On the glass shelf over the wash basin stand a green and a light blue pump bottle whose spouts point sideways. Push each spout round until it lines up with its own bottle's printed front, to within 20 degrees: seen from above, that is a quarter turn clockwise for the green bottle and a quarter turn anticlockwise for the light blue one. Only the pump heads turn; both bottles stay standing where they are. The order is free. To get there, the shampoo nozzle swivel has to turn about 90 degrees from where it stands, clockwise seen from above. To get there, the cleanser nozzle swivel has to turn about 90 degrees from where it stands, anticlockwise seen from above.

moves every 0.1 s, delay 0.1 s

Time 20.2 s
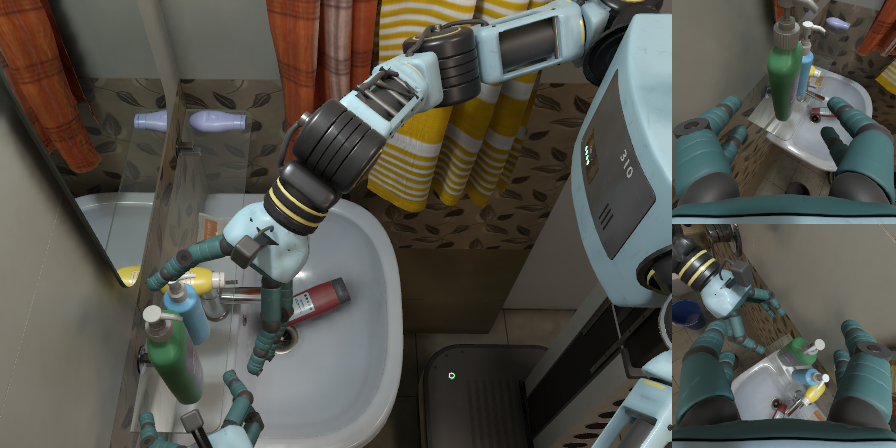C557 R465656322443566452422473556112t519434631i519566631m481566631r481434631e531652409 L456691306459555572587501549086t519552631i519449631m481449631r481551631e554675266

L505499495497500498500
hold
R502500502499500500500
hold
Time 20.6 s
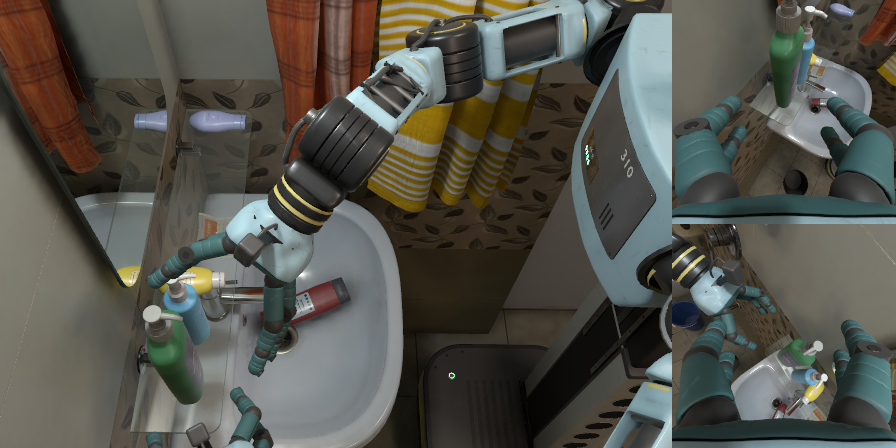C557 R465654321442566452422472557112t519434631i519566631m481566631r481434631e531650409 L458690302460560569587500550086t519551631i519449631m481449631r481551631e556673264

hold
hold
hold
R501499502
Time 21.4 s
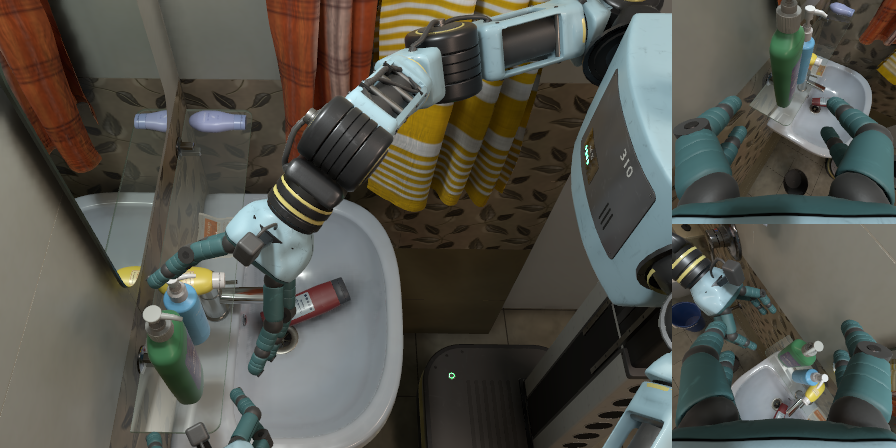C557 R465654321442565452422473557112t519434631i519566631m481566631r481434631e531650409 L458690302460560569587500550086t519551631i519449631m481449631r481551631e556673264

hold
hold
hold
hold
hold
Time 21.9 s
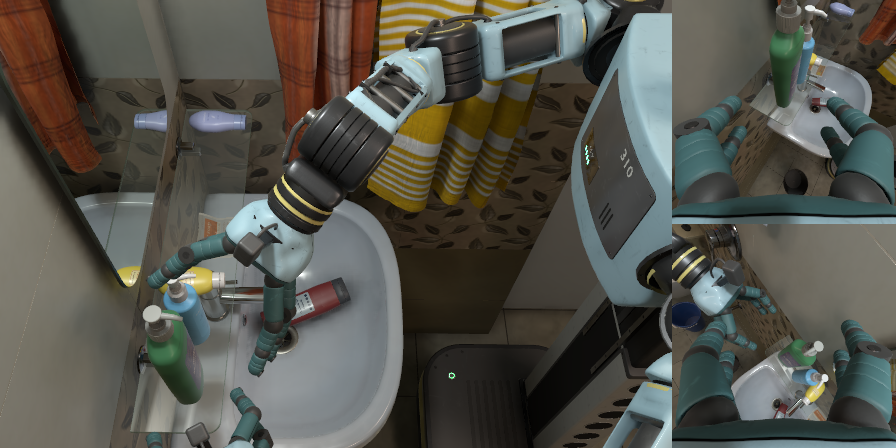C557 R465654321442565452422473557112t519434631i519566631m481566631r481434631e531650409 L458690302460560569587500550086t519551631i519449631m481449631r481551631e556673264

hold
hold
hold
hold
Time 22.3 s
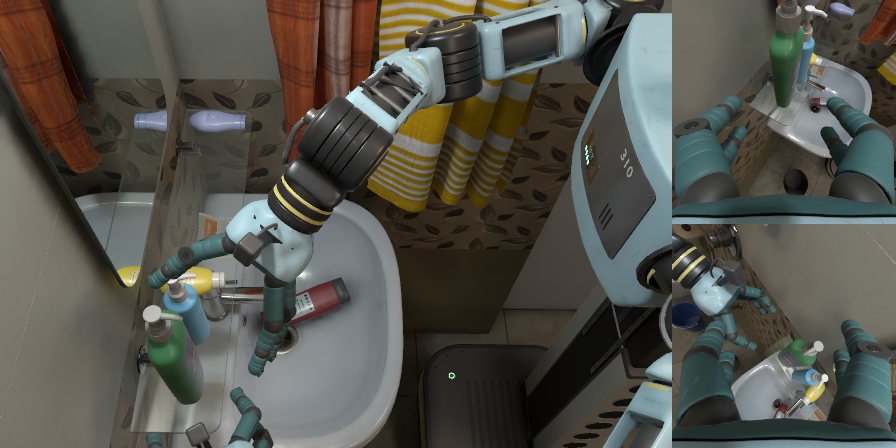C557 R465654321442565452422473557112t519434631i519566631m481566631r481434631e531650409 L458690302460560569587500550086t519551631i519449631m481449631r481551631e556673264

hold
hold
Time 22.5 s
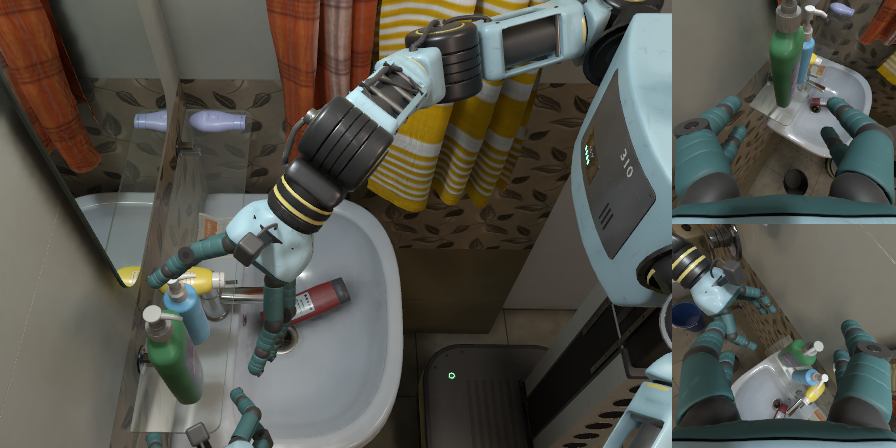C557 R465654321442565452422473557112t519434631i519566631m481566631r481434631e531650409 L458690302460560569587500550086t519551631i519449631m481449631r481551631e556673264

hold
hold
hold
hold
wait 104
done
